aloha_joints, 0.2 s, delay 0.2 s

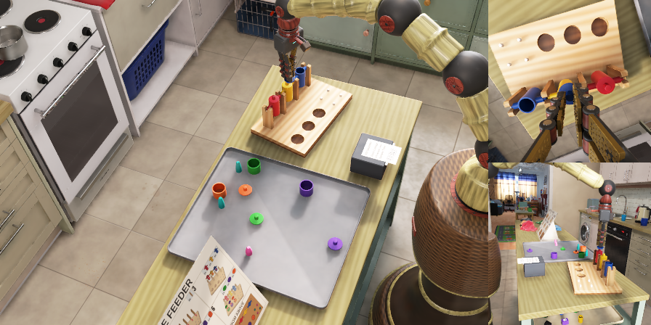R joints 42 40 19 58 1 63 3, 590 -496 199, 0 1 -100, 70 71 1, 11. Torso joints 249. Base. Camera 557 1012 1580, 9 -63 -77, -100 -6 -7
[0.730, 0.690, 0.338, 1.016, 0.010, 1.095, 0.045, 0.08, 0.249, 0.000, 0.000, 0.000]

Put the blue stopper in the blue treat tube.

[0.837, 0.823, 0.276, 0.878, 0.004, 1.155, -0.251, 0.00, 0.249, 0.000, 0.000, 0.000]
